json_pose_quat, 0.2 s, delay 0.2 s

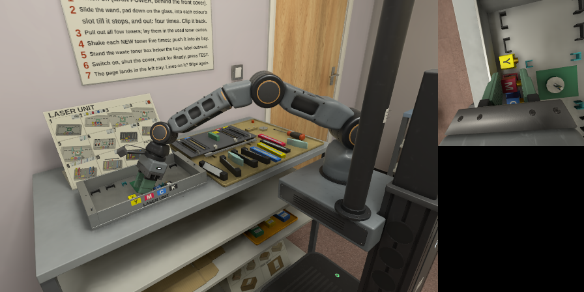R 397 591 60, 0 51 -86, 100 1 1, 34. Base. Camera -307 773 495, 75 -52 -40, -58 -81 -4
{"arm": {"position": [0.397, 0.591, 0.060], "rotation": [0.186, -0.677, -0.686, -0.191], "gripper": 0.034}, "base": [0.000, 0.000, 0.000]}

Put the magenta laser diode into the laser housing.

{"arm": {"position": [0.398, 0.592, 0.046], "gripper": 0.026}}
